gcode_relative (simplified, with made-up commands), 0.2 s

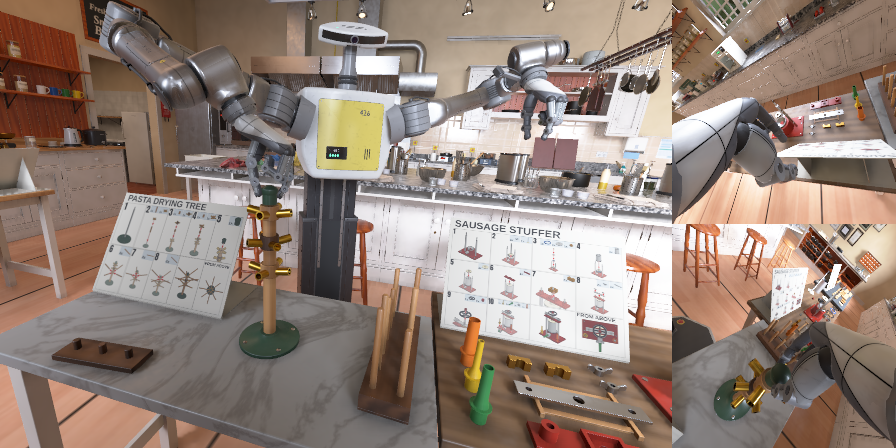R 484 -274 353, -2 -7 -100, 20 98 -8, 14, tips 15 28 134, 24 69 135, 7 49 67, -11 47 60. L 428 421 503, 0 0 -100, -100 0 0, 24, tips 14 -23 134, 17 -78 135, 7 -47 80, -11 -43 71. Base. Camera 1129 -313 471, -93 26 -27, 26 97 6

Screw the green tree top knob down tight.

T1 G91 G1 X-0.2 Y-0.4 Z-0.3 A0.4 B-0.1 C-16.5 S0.0
T1 M100 (thumb) 4.0 -14.1 6.8
T1 M100 (index) 0.2 12.2 7.0
T2 G91 G1 X0.0 Y-0.4 Z0.1 A0.0 B0.0 C0.0 S24.0
